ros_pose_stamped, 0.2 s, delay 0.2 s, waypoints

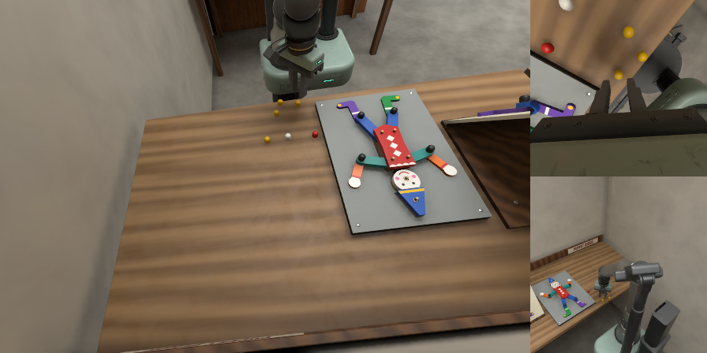R 317 -24 57, 0 0 -100, -78 -63 0, 25. Camera 853 -127 517, -51 -3 -86, 10 99 -9
pose: {position: {x: 0.3174, y: -0.0245, z: 0.0570}, orientation: {x: 0.903, y: -0.429, z: 0.001, w: 0.001}}
gripper: {position: 0.0246}

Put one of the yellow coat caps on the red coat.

pose: {position: {x: 0.3176, y: -0.0244, z: 0.0436}, orientation: {x: 0.904, y: -0.428, z: 0.000, w: -0.002}}
gripper: {position: 0.0308}
